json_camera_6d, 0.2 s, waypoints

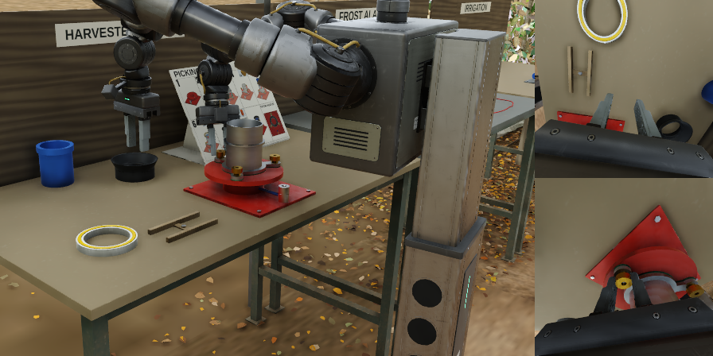R -127 -73 1654, 7 100 3, 95 -8 32, 26. L -297 -79 1406, -4 94 33, -74 -25 63, 38. Base. Camera 565, 3 -95 -33
{"right": {"position": [-0.127, -0.073, 1.654], "rotation": [-0.319, -0.009, 0.948, 0.945, -0.077, 0.318], "gripper": 0.026}, "left": {"position": [-0.297, -0.079, 1.406], "rotation": [-0.671, 0.218, -0.708, -0.740, -0.247, 0.625], "gripper": 0.038}, "base": [0.000, 0.000, 0.000]}

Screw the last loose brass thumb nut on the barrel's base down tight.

{"right": {"position": [-0.127, -0.073, 1.654], "rotation": [-0.311, -0.009, 0.950, 0.948, -0.074, 0.310], "gripper": 0.038}, "left": {"position": [-0.297, -0.079, 1.406], "rotation": [-0.671, 0.220, -0.708, -0.740, -0.247, 0.625], "gripper": 0.038}, "base": [0.000, 0.000, 0.000]}
